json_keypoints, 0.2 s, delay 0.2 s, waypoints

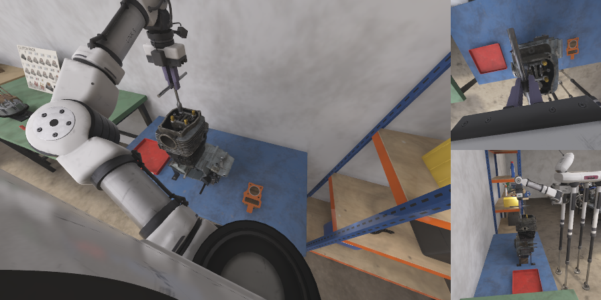R 652 379 540, 0 0 -100, 5 -100 0, 13. Base. Head 21 50. Camera 242 28 795, 60 23 -77, 36 -93 0
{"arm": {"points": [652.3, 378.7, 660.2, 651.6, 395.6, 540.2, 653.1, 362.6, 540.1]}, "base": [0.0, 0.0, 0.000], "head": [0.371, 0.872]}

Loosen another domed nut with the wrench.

{"arm": {"points": [633.9, 360.9, 690.1, 635.9, 372.4, 570.3, 638.7, 352.6, 570.1]}, "base": [-0.4, 0.4, 0.000], "head": [0.373, 0.871]}
